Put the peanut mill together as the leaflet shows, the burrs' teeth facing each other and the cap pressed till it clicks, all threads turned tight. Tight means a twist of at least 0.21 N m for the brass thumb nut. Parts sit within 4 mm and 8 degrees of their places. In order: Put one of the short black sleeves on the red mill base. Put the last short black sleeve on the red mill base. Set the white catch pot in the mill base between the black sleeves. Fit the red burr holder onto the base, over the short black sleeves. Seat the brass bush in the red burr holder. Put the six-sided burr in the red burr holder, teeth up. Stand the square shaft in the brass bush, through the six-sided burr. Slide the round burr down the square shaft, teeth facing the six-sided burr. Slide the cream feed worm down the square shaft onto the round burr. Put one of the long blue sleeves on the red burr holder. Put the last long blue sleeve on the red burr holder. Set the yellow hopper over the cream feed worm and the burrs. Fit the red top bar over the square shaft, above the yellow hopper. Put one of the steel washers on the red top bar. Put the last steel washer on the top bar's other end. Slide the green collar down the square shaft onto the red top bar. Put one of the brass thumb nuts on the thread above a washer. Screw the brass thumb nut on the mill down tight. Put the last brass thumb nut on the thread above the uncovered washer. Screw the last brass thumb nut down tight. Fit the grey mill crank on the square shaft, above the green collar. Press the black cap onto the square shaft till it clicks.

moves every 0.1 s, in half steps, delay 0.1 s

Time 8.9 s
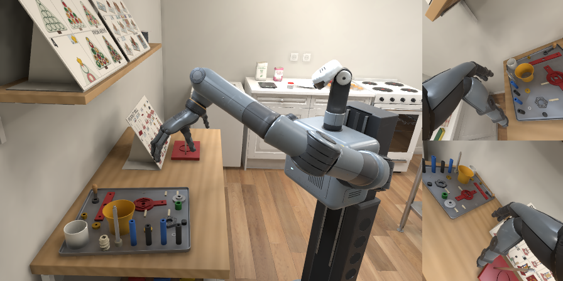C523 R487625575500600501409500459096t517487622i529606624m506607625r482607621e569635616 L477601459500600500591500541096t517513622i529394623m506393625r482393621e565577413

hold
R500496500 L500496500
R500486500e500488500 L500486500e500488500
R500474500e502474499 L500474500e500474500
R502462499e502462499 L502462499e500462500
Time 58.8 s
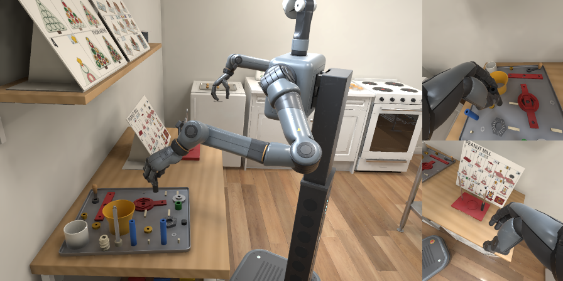C523 R521617678522594473402522497040t517518624i526575625m506575624r485575621e622578687 L456634484479593531583501555011t517466623i525437624m506440625r487444621e577602461

L441444588500518500500
L453446595498518501500
L476456602499520503500
L498464612501522502500e441492503
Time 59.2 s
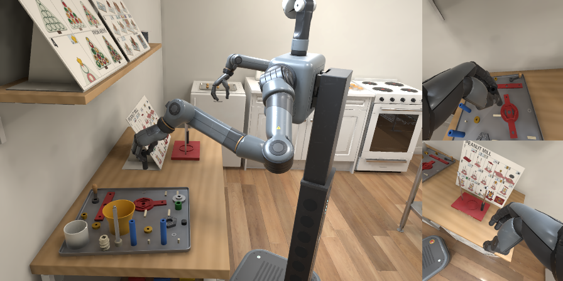C523 R520617678522594473402522497040t517518624i526575625m506575624r485575621e622578687 L444622504483593532590501543011t517466623i525437624m506440625r487444621e556601459

L518474613501522502500e451492504
L529480616501522502500e456498508
L534484616500522500500e452500513
L532484614500522500500e445498517
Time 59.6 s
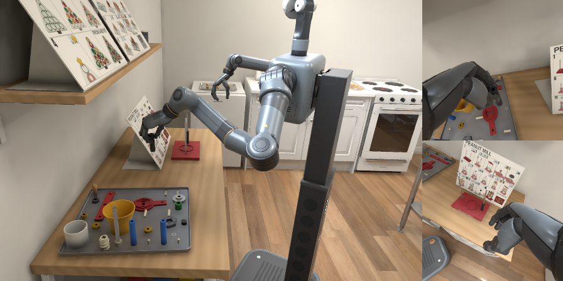C523 R521617678522594473402522497040t517518624i526575625m506575624r485575621e622578687 L449617529488593535596502528011t517466623i525437624m506440625r487444621e544600460

L531486612501522502500
L532484614501522502500
L532482614500522500500
L532484614500522500500
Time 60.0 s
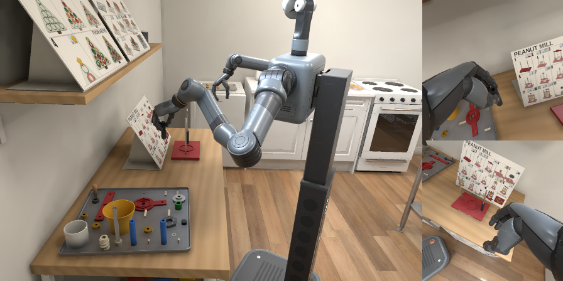C523 R520617678522594473402522497040t517518624i526575625m506575624r485575621e622578687 L456613555493593536599504512011t517466623i525437624m506440625r487444621e531600465

L531484615501522502500
L531484615501522502500
L532484614502522499500
L534484616502522499500
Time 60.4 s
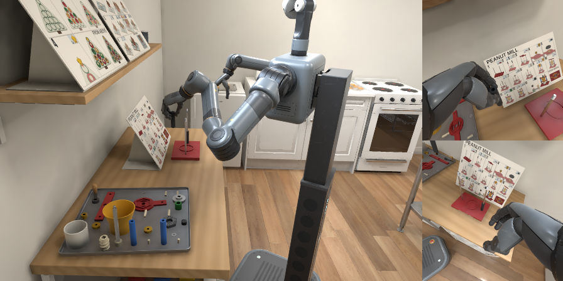C523 R520617678522594473402522497040t517518624i526575625m506575624r485575621e622578687 L463610580498593536600504495011t517466623i525437624m506440625r487444621e515602478

L532484614500522500500e443500587
L531484612501522502500e451496589
L529486604501520502500e463498584
L526492588503516501500e474498572
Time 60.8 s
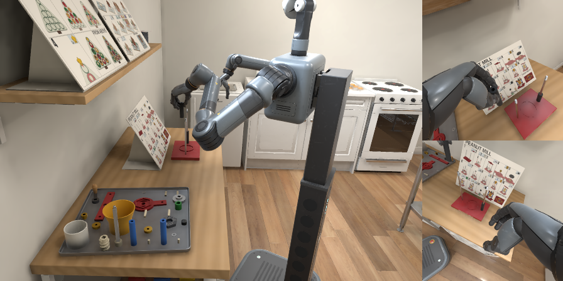C523 R520617678522594473402522497040t517518624i526575625m506575624r485575621e622578687 L471606605503593536598505479011t517466623i525437624m506440625r487444621e502602498

L514512553502510499500e494504539
L505528520e505510509
L501522502
hold
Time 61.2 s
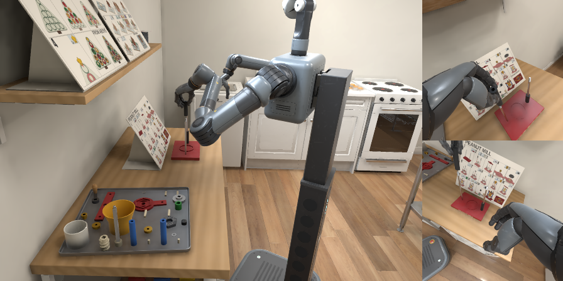C523 R521617678522594473402522497040t517518624i526575625m506575624r485575621e622578687 L474610616506593535596505472011t517466623i525437624m506440625r487444621e499603508

hold
hold
hold
L502504499501500502500
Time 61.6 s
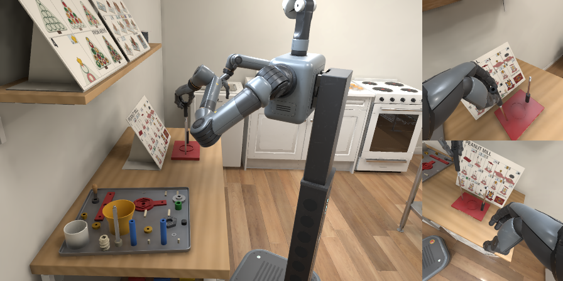C523 R520617678522594473402522497040t517518624i526575625m506575624r485575621e622578687 L474610615506593536596505473011t517466623i525437624m506440625r487444621e500603507

L501508497502500503500
L501508497
L502506499
L500506500
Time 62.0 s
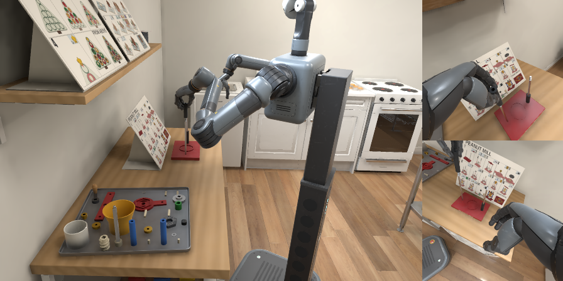C523 R520617678522594473402522497040t517518624i526575625m506575624r485575621e622578687 L474611615504593537596506473011t517466623i525437624m506440625r487444621e500604506

L500506500
L500506500
L500506500
L502504499t503487496i499509497
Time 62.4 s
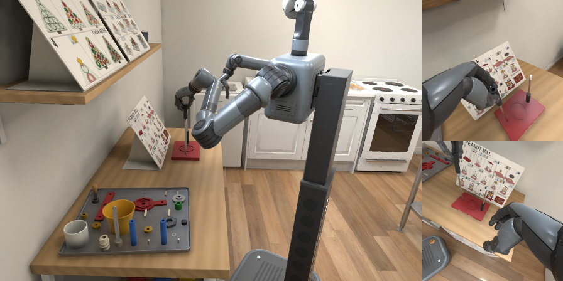C523 R520617678522594473402522497040t517518624i526575625m506575624r485575621e622578687 L474613615504593537596506473011t517466623i525437624m506440625r487444621e501604506

L502502499
hold
hold
L500514500
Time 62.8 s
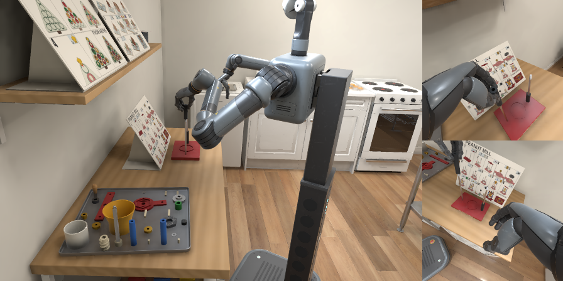C523 R521617678522594473402522497040t517518624i526575625m506575624r485575621e622578687 L474613615504593537596506473011t518466623i525437624m506440625r487444621e501605506

L500532500
L500550500
L499564498
L500570500
